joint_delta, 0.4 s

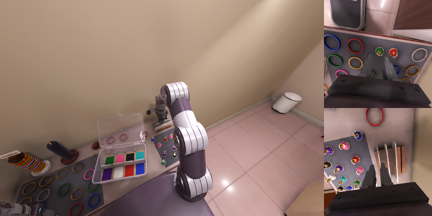R joints 10 32 21 87 1 40 79, 487 -260 955, 0 1 -100, 100 0 0, 17. L joints 52 23 20 121 0 17 -53, 248 429 927, -1 -1 -100, 3 100 -1, 31. Torso joints 735. Base. Camera 16 -36 1615, 64 -32 -70, -44 -90 0

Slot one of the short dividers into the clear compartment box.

R505518500485498493494500 L500500500500499500501500 B500500500
